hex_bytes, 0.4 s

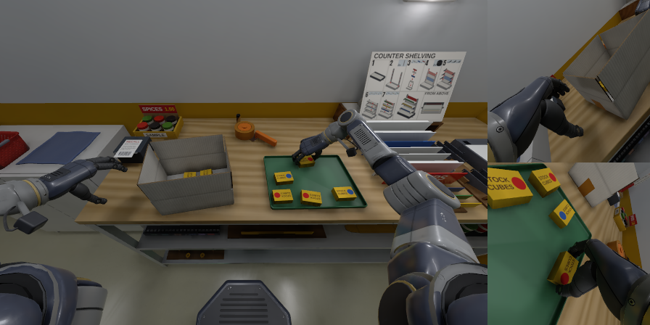R 282 540 509, 6 97 22, -99 9 -12, 65, tips 15 7 125, 24 87 126, 7 87 125, -10 40 59, -21 40 54. L -380 388 271, 13 93 35, -32 38 -87, 84, tips 15 3 125, 21 -96 125, 4 -96 126, -13 -97 122, -28 -97 106. Base. Head 0 47. Camera 566, 0 74 67, 100 0 0

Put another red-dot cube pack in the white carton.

7C57E96F88008008007968008008008008008008008008007FA80A7F27F78187D780080080080080080021F800800800800800800800800800800800800800800800800800800800800
